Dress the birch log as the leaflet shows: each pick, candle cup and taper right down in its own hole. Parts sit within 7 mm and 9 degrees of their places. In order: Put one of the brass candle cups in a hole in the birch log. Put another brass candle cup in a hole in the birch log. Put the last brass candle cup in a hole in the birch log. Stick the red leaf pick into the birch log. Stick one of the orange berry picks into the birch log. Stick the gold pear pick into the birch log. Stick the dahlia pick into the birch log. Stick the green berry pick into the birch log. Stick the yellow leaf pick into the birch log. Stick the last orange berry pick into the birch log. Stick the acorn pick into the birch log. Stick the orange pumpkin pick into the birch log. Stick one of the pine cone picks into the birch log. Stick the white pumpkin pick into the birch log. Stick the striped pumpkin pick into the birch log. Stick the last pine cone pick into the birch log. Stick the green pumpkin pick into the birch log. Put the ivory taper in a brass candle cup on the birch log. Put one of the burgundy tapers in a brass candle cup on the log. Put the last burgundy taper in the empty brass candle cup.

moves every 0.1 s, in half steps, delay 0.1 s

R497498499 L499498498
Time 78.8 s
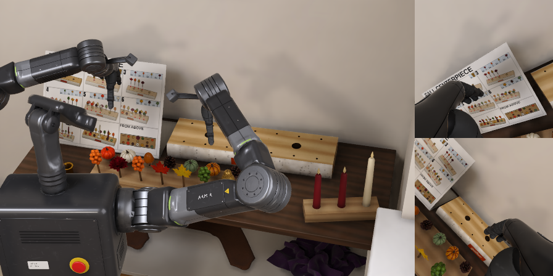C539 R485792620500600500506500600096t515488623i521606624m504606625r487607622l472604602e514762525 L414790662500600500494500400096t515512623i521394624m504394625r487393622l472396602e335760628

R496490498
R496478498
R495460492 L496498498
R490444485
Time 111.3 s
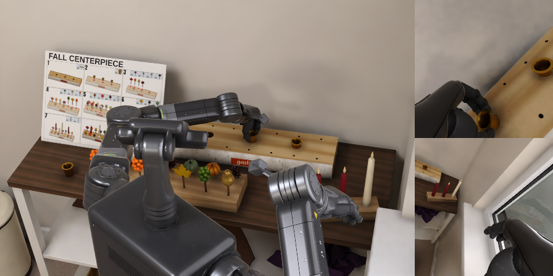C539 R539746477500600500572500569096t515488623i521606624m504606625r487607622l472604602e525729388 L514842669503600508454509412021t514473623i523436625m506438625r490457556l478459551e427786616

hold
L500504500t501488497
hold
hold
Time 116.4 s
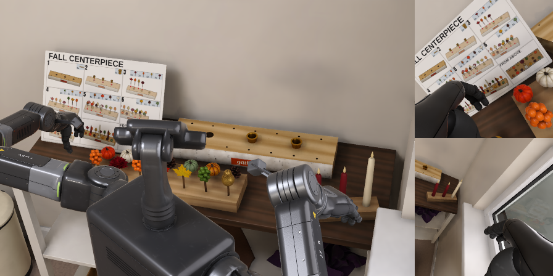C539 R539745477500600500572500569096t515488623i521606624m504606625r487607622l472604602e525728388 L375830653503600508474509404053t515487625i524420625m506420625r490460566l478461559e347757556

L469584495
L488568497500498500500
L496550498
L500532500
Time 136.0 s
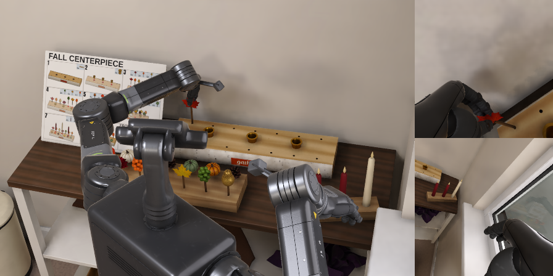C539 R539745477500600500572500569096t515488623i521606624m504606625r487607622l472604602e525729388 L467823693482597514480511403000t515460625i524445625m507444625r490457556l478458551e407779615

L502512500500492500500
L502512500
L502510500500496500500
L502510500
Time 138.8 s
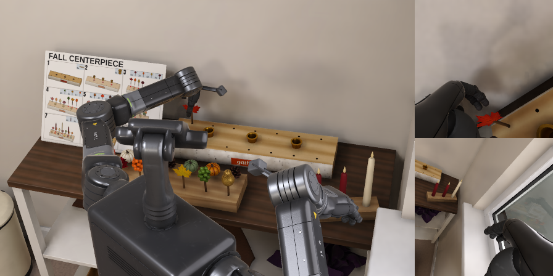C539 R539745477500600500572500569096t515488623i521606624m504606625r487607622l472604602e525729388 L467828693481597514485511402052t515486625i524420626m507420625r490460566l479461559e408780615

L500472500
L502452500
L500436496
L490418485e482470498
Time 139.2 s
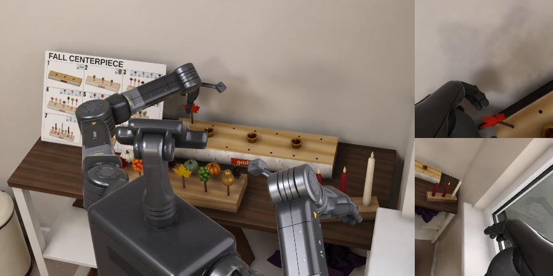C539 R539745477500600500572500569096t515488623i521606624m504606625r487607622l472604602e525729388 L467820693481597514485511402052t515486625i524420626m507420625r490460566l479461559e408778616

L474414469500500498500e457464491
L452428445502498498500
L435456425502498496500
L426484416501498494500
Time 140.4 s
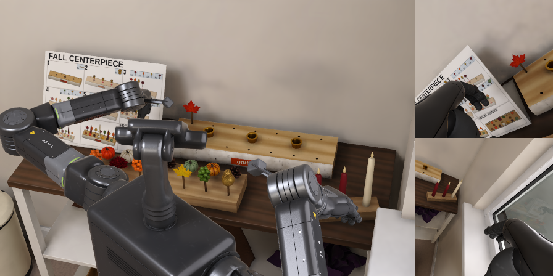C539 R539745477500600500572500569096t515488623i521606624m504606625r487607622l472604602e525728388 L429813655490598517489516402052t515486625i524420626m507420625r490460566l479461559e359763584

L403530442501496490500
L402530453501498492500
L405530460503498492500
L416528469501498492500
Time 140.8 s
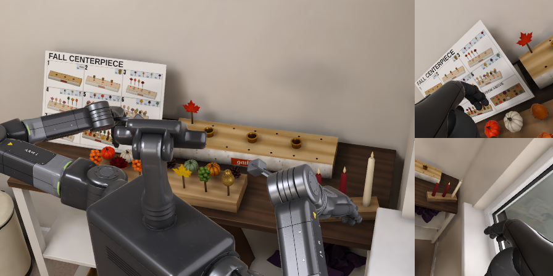C539 R539745477500600500572500569096t515488623i521606624m504606625r487607622l472604602e525728388 L410818645496598518492517402052t515486625i524420626m507420625r490460566l479461559e348757562

L431526475501498492500
L454520485
L471516491502498498500
L488510497
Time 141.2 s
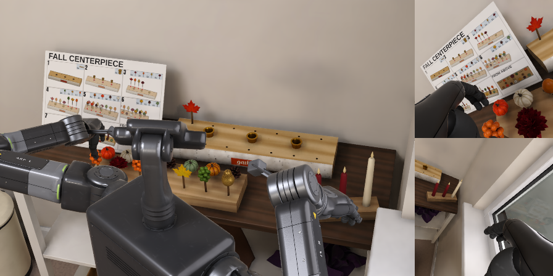C539 R539745477500600500572500569096t515488623i521606624m504606625r487607622l472604602e525728388 L398823640500598519494519402052t515486625i524420626m507420625r490460566l479461559e346756552

hold
hold
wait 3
L504496502
hold
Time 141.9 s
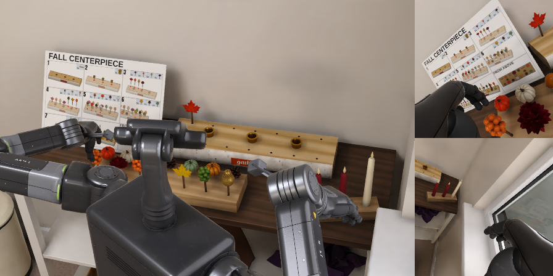C539 R539745477500600500572500569096t515488623i521606624m504606625r487607622l472604602e525728388 L396824640500598519495519402052t515486625i524420626m507420625r490460566l479461559e346756551

hold
hold
L502512502t500495500i500505500m500505500
L502526504500502498500
L502534504t500495500i500505500m500505500
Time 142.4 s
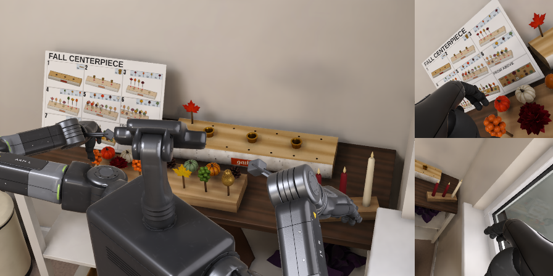C539 R539745477500600500572500569096t515488623i521606624m504606625r487607622l472604602e525728388 L396827641501598519494519402045t515483625i524424626m507423625r490460566l479461559e346757552

L502530502t500495500i500506500m500505500
L502522502t500495500i500506500m500505500
L502514502t500495500i500506500m500505500
Lt500495500i500506500m500505500
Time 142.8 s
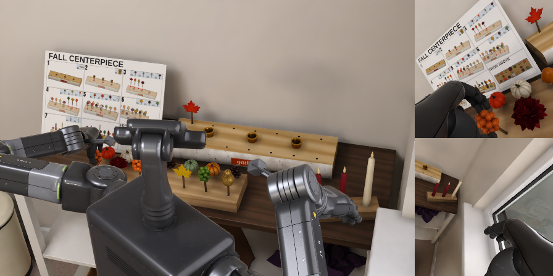C539 R539745477500600500572500569096t515488623i521606624m504606625r487607622l472604602e525728388 L396831641502598519494519402034t515478625i524430626m507428625r490460566l479461559e346759553

Lt500500499i500506500m499500500
L502500500t500496499i499502499m500501499
Lt501489498i499503499m500504499r500500498l500499499
Lt501485497i499505498m500506498r500500497l501500497
L502496500t501489498i499505499m500505499l501499497
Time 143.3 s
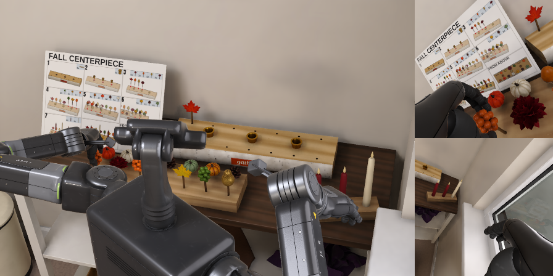C539 R539745477500600500572500569096t515488623i521606624m504606625r487607622l472604602e525728388 L396832641502598519494519402031t515477624i524432626m507429625r490460565l479461559e346760553

L502488500r500500497
L502474502r500500497l501500498
L502454502l500500498e500480484
L504436502i499506498m499506498r500500497l500500498e502472482
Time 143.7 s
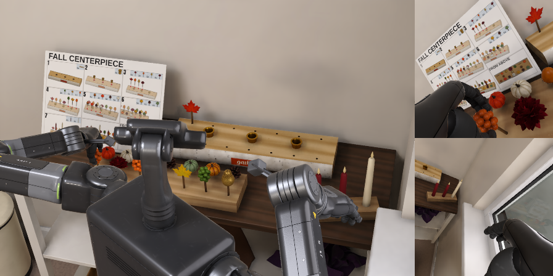C539 R539745477500600500572500569096t515488623i521606624m504606625r487607622l472604602e525728388 L396829641501598519494519402031t515477624i524432626m507429625r490460561l479461555e346757552

L515416506t501489497l500500498e505466487
L528404513r500499497l500499498e508464503
L556414530t501488498l500499498e510482537
L577436544t501488498
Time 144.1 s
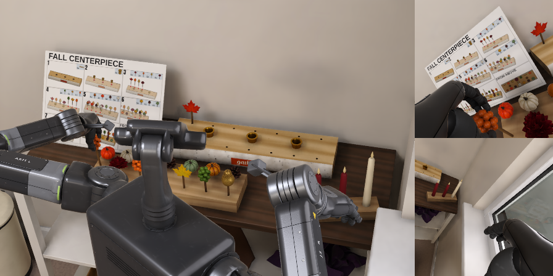C539 R539745477500600500572500569096t515488623i521606624m504606625r487607622l472604602e525728388 L399813642501598519494519402031t515477624i524433625m506430625r490459558l479460553e347752553

L597466556t501487497r500499499l500499499
L603486559i499506499l500499499
L607500561t501486497m500506498r499499499
L607506559i499507499r499499499
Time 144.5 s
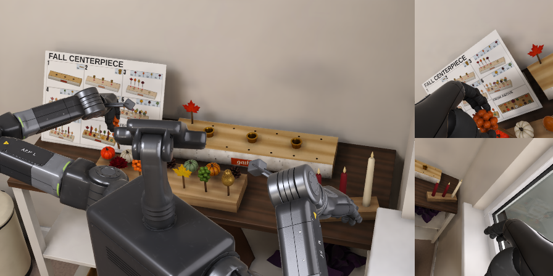C539 R539745477500600500572500569096t515488623i521606624m504606625r487607622l472604602e525728388 L417807652502598519494519402030t515476624i524432625m506430625r490458557l478459551e354756574

L605510559
L605510559r500499499
L605512559
L607510559
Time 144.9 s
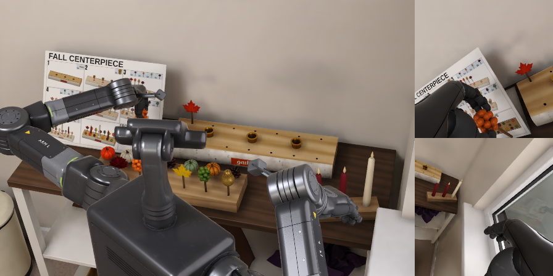C539 R539745477500600500572500569096t515488623i521606624m504606625r487607622l472604602e525728388 L440810665502598519494519402030t515476624i523432626m506430625r490457556l478458551e368766594

L607510559
L605510559
L605510559
L605512559e607532555
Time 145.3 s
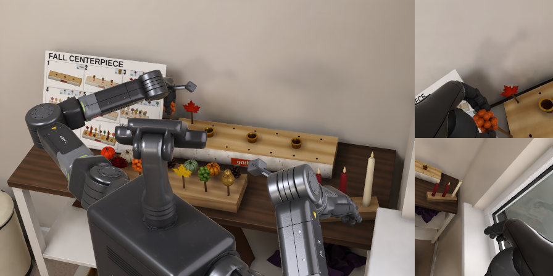C539 R539745477500600500572500569096t515488623i521606624m504606625r487607622l472604602e525728388 L460812676502598518494518402030t515476624i523432626m506430625r490457556l478458551e386776608

L603512555e608526546
L596510552e603518537
L579512544
L562512535
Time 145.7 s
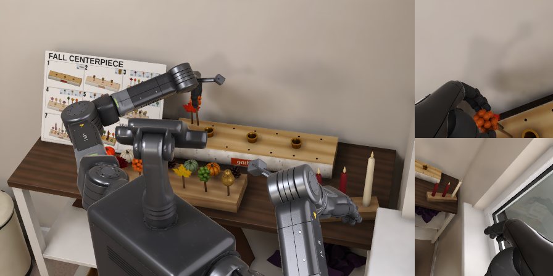C539 R539745477500600500572500569096t515488623i521606624m504606625r487607622l472604602e525728388 L476814684501598518494518402030t515476624i523432626m506430625r490457556l478458551e406780615

L539516524
L522514514
hold
L504502502500500500500
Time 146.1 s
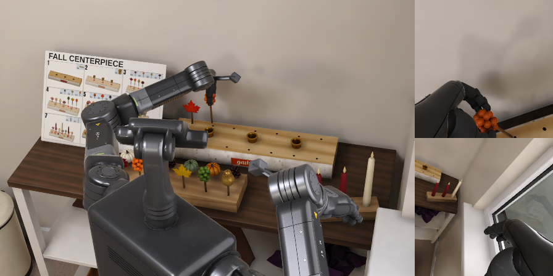C539 R539745477500600500572500569096t515488623i521606624m504606625r487607622l472604602e525728388 L484817688501598519494519402030t515476624i523432626m506430625r490457556l478458551e413781616

hold
hold
hold
hold
hold
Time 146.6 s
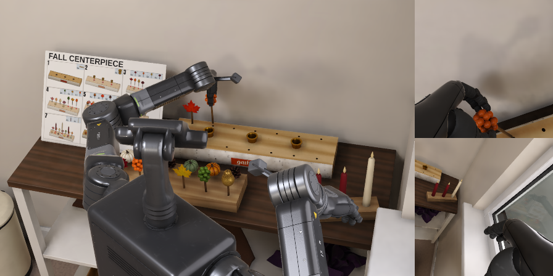C539 R539745477500600500572500569096t515488623i521606624m504606625r487607622l472604602e525728388 L484817689501598519494519402030t515476624i523432626m506430625r490457556l478458551e413781616

L498500500t500486497
hold
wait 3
L504500498
L506502497
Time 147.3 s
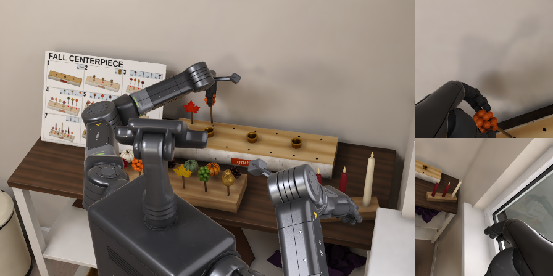C539 R539745477500600500572500569096t515488623i521606624m504606625r487607622l472604602e525728388 L483817689501598519494519402030t514476624i523433626m506430625r490457556l478458551e412781616

L506506499
L504508500
L502510500
L500512500
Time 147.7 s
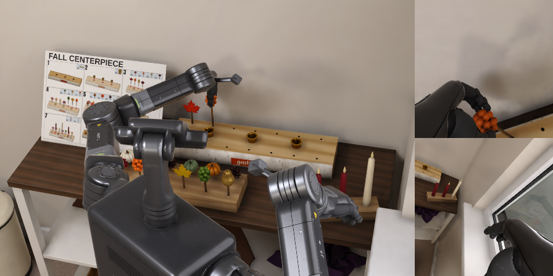C539 R539745477500600500572500569096t515488623i521606624m504606625r487607622l472604602e525728388 L484819688501598519494519402030t514476624i523433626m506430625r490457556l478458551e413782616

L500512500
L500512500
L500510500
L500510500
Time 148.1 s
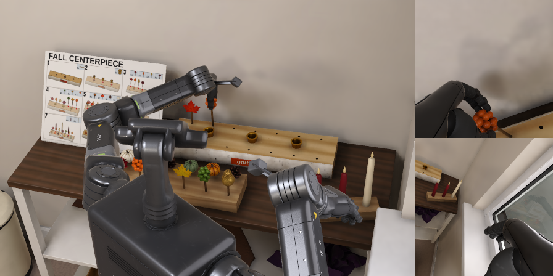C539 R539745477500600500572500569096t515488623i521606624m504606625r487607622l472604602e525728388 L484821688501598519494519402030t514476624i523433626m506430625r490457556l478458551e413783616

L498510500
L498512500
L498512500
L500512500
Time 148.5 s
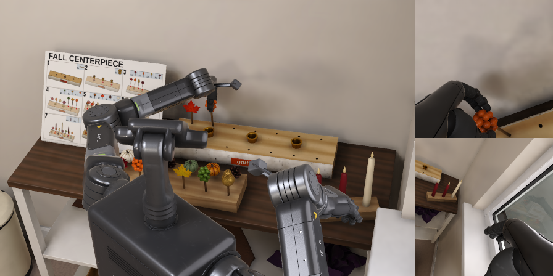C539 R539745477500600500572500569096t515488623i521606624m504606625r487607622l472604602e525728388 L483823688501598519494519402030t514476624i523433626m506430625r490457556l478458551e412784615

L502510500
L502510500
L502510500
L500512500
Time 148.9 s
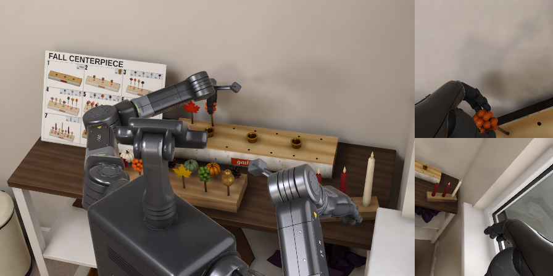C539 R539745477500600500572500569096t515488623i521606624m504606625r487607622l472604602e525728388 L483826688501598519494519402030t514476624i523433626m506430625r490457556l478458551e412785615

L502512500
L502510500
L502506500
hold
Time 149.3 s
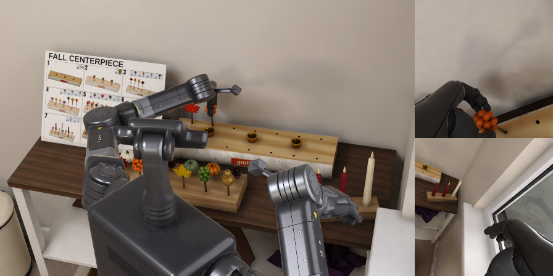C539 R539745477500600500572500569096t515488623i521606624m504606625r487607622l472604602e525728388 L483828688501598519494519402030t514476624i523433626m506430625r490457556l478458551e412785615

hold
Lt501490498i499506498m501505499
Lt500497500i500502500m500502500
Lt500501500i500499500m500499500
Lt500501500i500498500m499499500
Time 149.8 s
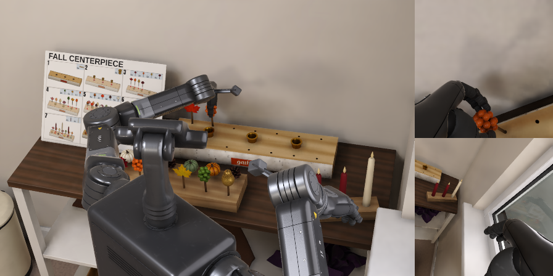C539 R539745477500600500572500569096t515488623i521606624m504606625r487607622l472604602e525728388 L483828688501598519494519402032t514478625i524432626m506429625r490457556l478458551e412785615

Lt500501500i500498500m500498500
Lt500502500i500497500m500497500
Lt500506500i500493500m500494500r500501501l500501501
Lt501508500i500489500m500491500r500503503
Li500492500m500494500r500502506l501502505
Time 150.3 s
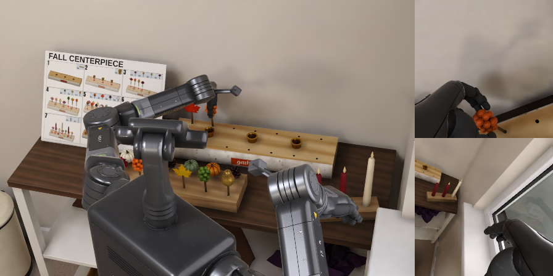C539 R539745477500600500572500569096t515488623i521606624m504606625r487607622l472604602e525728388 L483828688501598519494519402042t514482624i524426626m506424625r490458556l478459551e412785615

Lr500501504l501501504
Lr500500503l501502504
Lr500500502l501501503
Lr500500502
Lm501500500r500500502l500500502
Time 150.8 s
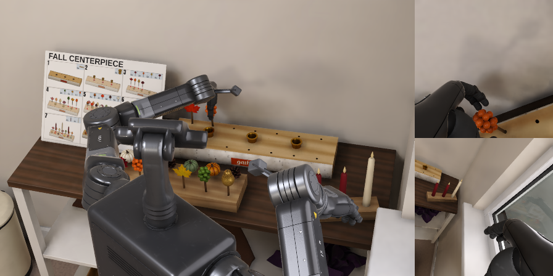C539 R539745477500600500572500569096t515488623i521606624m504606625r487607622l472604602e525728388 L483828688501598519494519402052t515487624i524420626m506419625r490460563l479462558e412785615

Lr500500502
L500486500r500500502l500500501
L502472500r500500502l500499501
L502450496
L504442483500502500500e490474503
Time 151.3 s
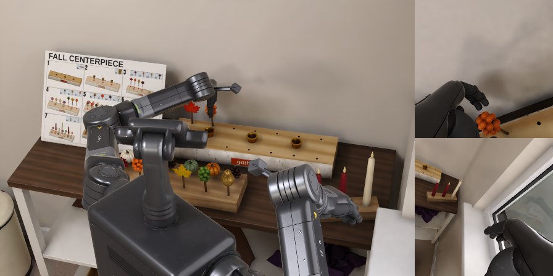C539 R539745477500600500572500569096t515488623i521606624m504606625r487607622l472604602e525728388 L483824688501598519494519402052t515487624i524420626m507419625r490460566l479461559e412784615

L508448449500508500500
L514468410500514500500
L517488385500518502500
L519496377500518502500
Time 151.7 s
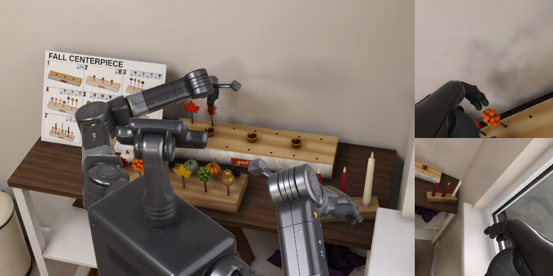C539 R539745477500600500572500569096t515488623i521606624m504606625r487607622l472604602e525729388 L485816674503598519487519403052t515487624i524420626m507419625r490460566l479461559e406781615

L519500377498518500500
L519502377498520500500
L519502377498520500500
L521500377498520502500e490500497
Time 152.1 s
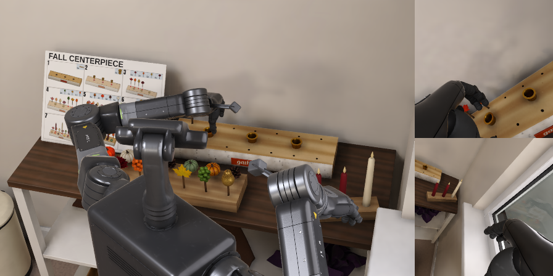C539 R539745477500600500572500569096t515488623i521606624m504606625r487607622l472604602e525729388 L488816650505598519474520405052t515487624i524420626m507419625r490460566l479461559e400781613

L521500377498518500500e500500500
L521500377498520500500e510498503
L521506379498520500500
L520510387498518502500
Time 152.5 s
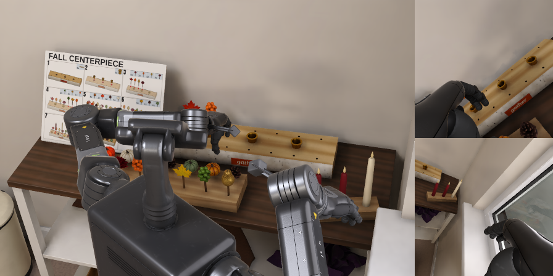C539 R539746477500600500572500569096t515488623i521606624m504606625r487607622l472604602e525729388 L491816627508598518463520409052t515487624i524420626m507419625r490460566l479461559e401781613

L517522403498514502500
L514532428500512500500
L509534457
L504530479498504500500
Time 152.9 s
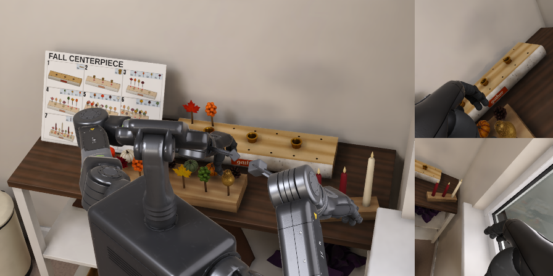C539 R539745477500600500572500569096t515488623i521606624m504606625r487607622l472604602e525729388 L493822611509598518456520413052t515487624i524420626m507419625r490460566l479461559e406786614

L503518494
hold
L502502502
hold
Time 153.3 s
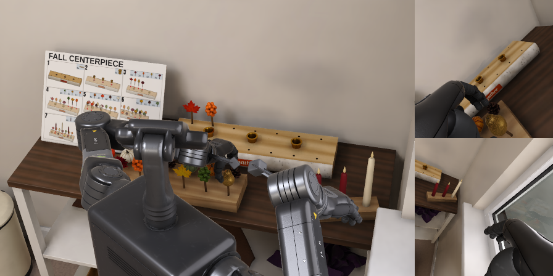C539 R539745477500600500572500569096t515488623i521606624m504606625r487607622l472604602e525729388 L493824611509598517455519413052t515487624i524420626m507419625r490460566l479461559e406787614

hold
hold
hold
L502500504
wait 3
L502518504t500497500i500503500m500503500
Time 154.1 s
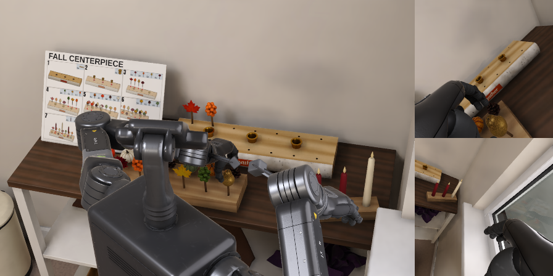C539 R539745477500600500572500569096t515488623i521606624m504606625r487607622l472604602e525729388 L494824611509598517455519413052t515487624i524420626m507419625r490460566l479461559e406787614

L502534504t500495500i500505500m500505500
L502542504i500505500m500505500
L502536504t500495500i500506500m500505500
L502528504t500496500i500506500m500505500
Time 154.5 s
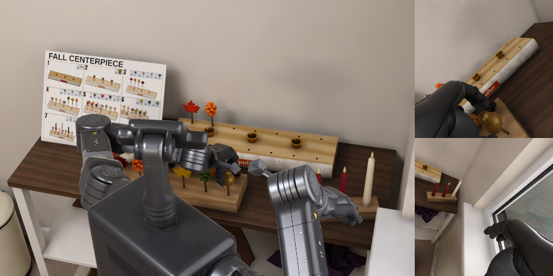C539 R539745477500600500572500569096t515488623i521606624m504606625r487607622l472604602e525729388 L494830612509598517455519413042t515482624i524426626m507425625r490460566l479461559e405790613

L502522502t500496500i500506500m500505500
L502510502t500496500i500506500m500505500
Lt500495500i500506500m500505500
Lt501500500i500501500m500505500
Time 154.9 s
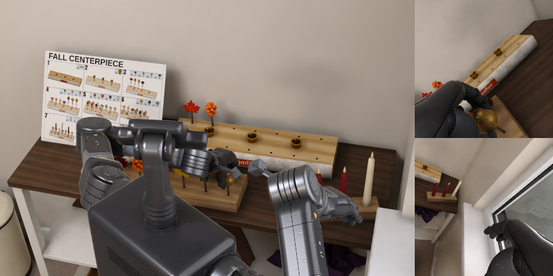C539 R539745477500600500572500569096t515488623i521606624m504606625r487607622l472604602e525729388 L494833612509598517455519413032t515479625i524432626m507431625r490460566l479461559e405791612

Lt501497499i500503499m500501499
Lt501491498i499505498m500502498r500500499l500500499
Lt501485497i499508498m499505498r500500497l501500497
L502490502t501484497i499509498m499506498
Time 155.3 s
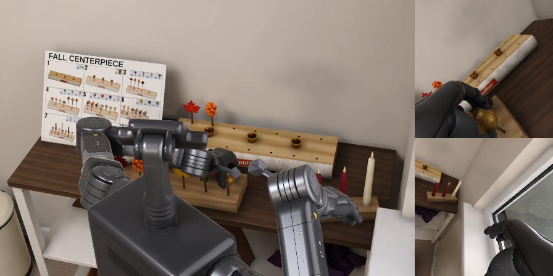C539 R539745477500600500572500569096t515488623i521606624m504606625r487607622l472604602e525729388 L494833612509598517455519413031t515478624i524432625m507432625r490460565l479461558e405791612

L502476502r500500497
L502456502r500500497l501500498
L500438504l500500498e503470508
L501420512r500500497l500500498e503460510
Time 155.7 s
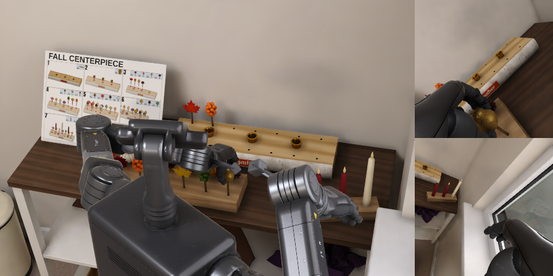C539 R539745477500600500572500569096t515488623i521606624m504606625r487607622l472604602e525729388 L494826612509598517455519413030t515477624i524432626m506432625r490460561l479461555e406788613

L503408526r500500497l500500498
L506418554
L507436582r500499498l500499498
L508464606
